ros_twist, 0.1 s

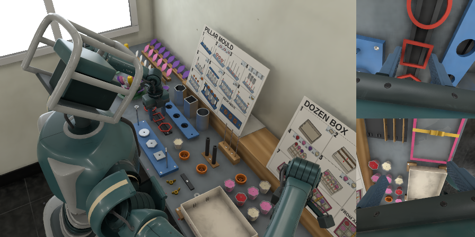R 395 -387 232, 0 0 -100, -94 -34 0, 110. L 395 384 24, 0 0 -100, 100 0 0, 51. Base. Camera -45 -651 992, 35 66 -66, 88 -48 -1

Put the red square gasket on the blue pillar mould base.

right_twist: {linear: {x: 0.000, y: 0.000, z: 0.000}, angular: {x: 0.00, y: 0.00, z: 0.00}}
right_gripper: {position: 0.110}
left_twist: {linear: {x: 0.000, y: 0.000, z: 0.009}, angular: {x: 0.00, y: 0.00, z: 0.00}}
left_gripper: {position: 0.041}
cmd_vel: {linear: {x: 0.000, y: 0.000}, angular: {z: 0.00}}
